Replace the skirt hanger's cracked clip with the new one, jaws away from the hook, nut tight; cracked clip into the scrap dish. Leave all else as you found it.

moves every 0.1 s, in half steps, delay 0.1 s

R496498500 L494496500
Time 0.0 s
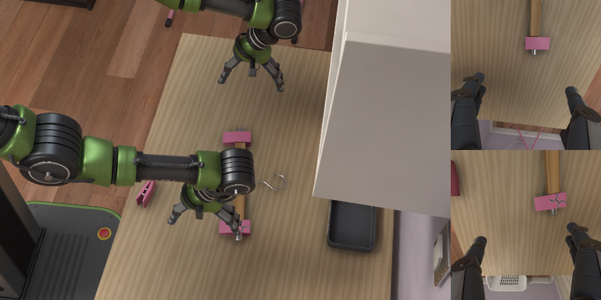C556 R477800404500600500599500489126t500425646i512574647m488574647e413715395 L505788497500600500401500511126t500575645i512426647m488426647e442698498

B500498502
B498492508
R498498498 B497482517
B495473527
B494464536
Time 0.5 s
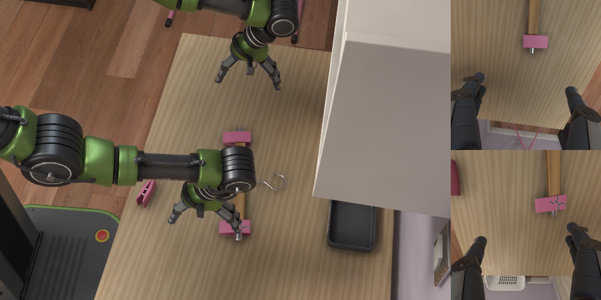C556 R477800405500600500600500492126t500425646i512574647m488574647e413715394 L502788499500600500400500508126t500575645i512426647m488426647e440698497

B492456543
B492449550
B491443556
B491438562
B490433566
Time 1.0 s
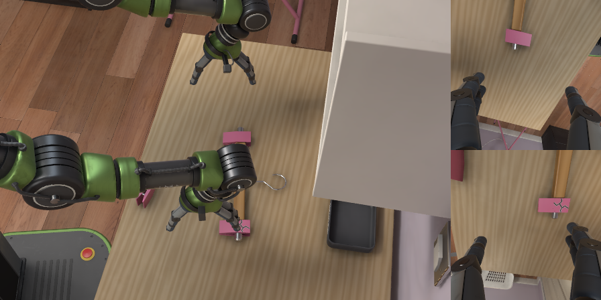C556 R477800403500600500599500511126t500425646i512574647m488574647e417714380 L483788500500600500401500489126t500575645i512426647m488426647e422698487

B490429570
B490427572
B490426573
B490426573
B490427572
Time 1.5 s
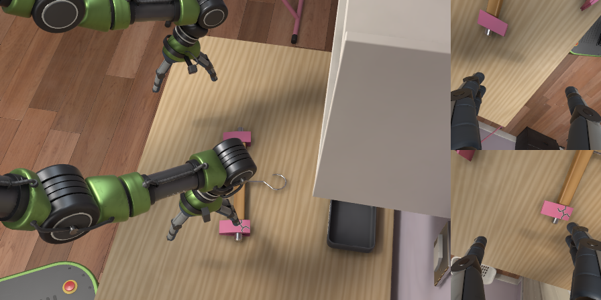C556 R477800402500600500593500536126t500425646i512574647m488574647e424714365 L458787497500600500407500464126t500575645i512426647m488426647e403698469

B490430570
B490434566
B491438561
B492444556
B492451549
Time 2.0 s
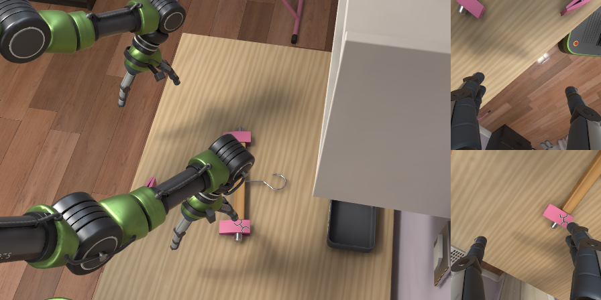C556 R477800401500600500584500555126t500425646i512574647m488574647e432714355 L439787490500600500416500445126t500575645i512426647m488426647e391698453

B493458542
B494466534
B496474526
B497484516
B498493507
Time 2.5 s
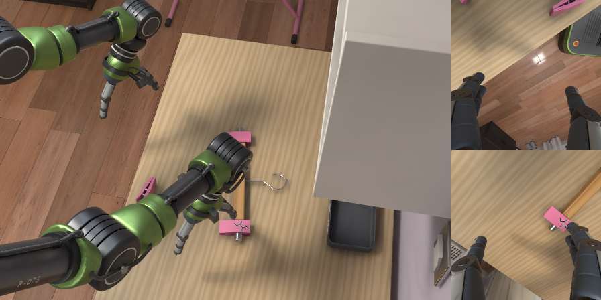C556 R478800400500600500576500565126t500425646i512574647m488574647e440714348 L428787484500600500424500435126t500575645i512426647m488426647e385698439

hold
hold
hold
hold
hold
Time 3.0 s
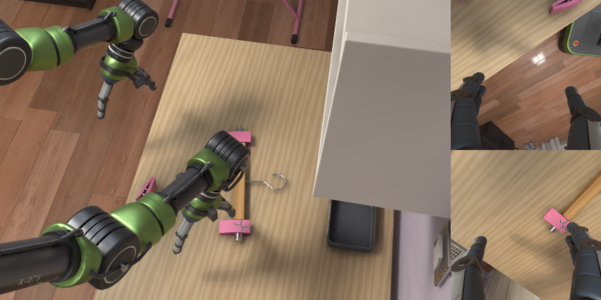C556 R477800401500600500576500565126t500425646i512574647m488574647e440714348 L427788484500600500424500435126t500575645i512426647m488426647e384698438

hold
hold
hold
hold
R508502512508516490500t500507500i500493500m500493500 L510494498510492500500t500492500i500508500m500508500
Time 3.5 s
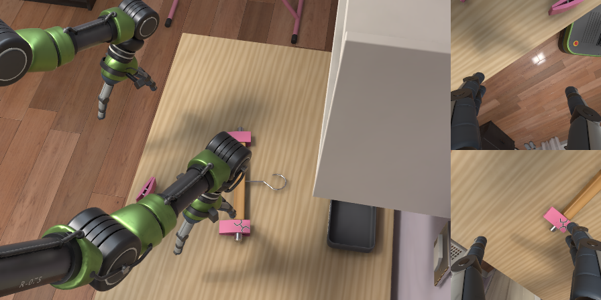C556 R477800400500600500576500565126t500425646i512574647m488574647e440715347 L427788484500600500424500435126t500575645i512426647m488426647e384698438

R518506526518532482500t500512500i500488500m500488500 L524490496522480500500t500488500i500512500m500512500
R528504540530552474500t500511500i500489500m500489500 L544484492536466498500t500489500i500511500m500511500
R534498546536566472500t500510499i500490499m500490499 L556476486544452496500t500489500i500511500m500511500
R534488546542578474500t500511500i500490500m500490500 L566468480548442492500t500489500i500511500m500511500
R530478546544582478500t500511500i500489500m500489500 L572462476550436490500t500489500i500511500m500511500
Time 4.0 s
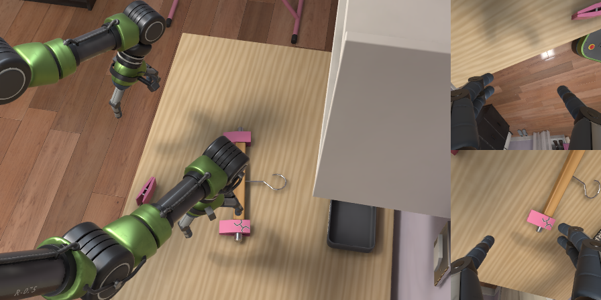C556 R482801407516598513590480539101t500440646i512558647m488558647e437718343 L435785484499598519439515422101t500560646i512442647m488442647e384704432

R526466540544586486500t500512500i500488500m500488500 L572458470546432488500t500489500i500511500m500511500
R522456536546586494500t500511500i500489500m500489500 L572454466542428484500t500489500i500511500m500511500
R516448528546586502500t500511500i500489500m500489500 L568454460536424480500t500489500i500511500m500511500
R508442522548584508500t500511500i500488500m500488500 L566452454532422478500t500489500i500511500m500511500
R502434516550582514500t500512500i500488500m500488500 L566452446524422476500t500495499i500504499m500504499
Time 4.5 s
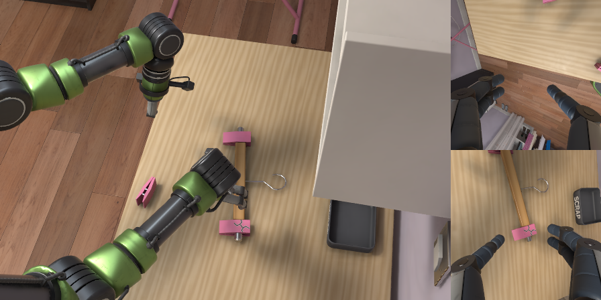C556 R488792416536589527590473466063t500459646i512540647m488540647e428727330 L451775478489587548491547412063t500541646i512460647m488460647e386710420

R496428512552580522500t500512500i500488500m500488500 L564452440518420474500i500502500m500502500
R492420510554576528500t500503499i500498499m500498499 L564456434512420472500t500495499i500504499m500504499
R486414506554572534500t500511497i500491498m500491498 L566456430506420470500t500487498i500510499m500510499
R482408504556568538500t500502500i500498500m500498500 L568458424500422468500t500497500i500503500m500502500
R478402500558566544500t500510498i500492499m500492499 L569458420494422466500t500503501i500499501
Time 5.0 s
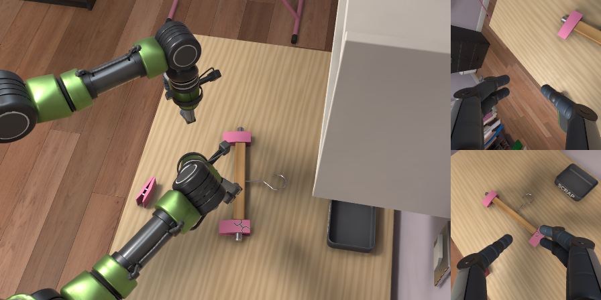C556 R487776419537584539559511420037t500473644i512527646m488527646e419732318 L465766464479586546547550428045t500531644i512468646m488468646e391709414

R474396498560560548500t500500501i500499501m500499501 L571460414488422466500i500496501
R470390494560556550500t500505499i500496499m500496499 L573460410482424466500
R466382490562550554500t500497502i500501501m500501501 L575458408474426466500
R464374486564546556500 L577456408470430466500
R464368482566540558500t500497501 L577454410466434468500
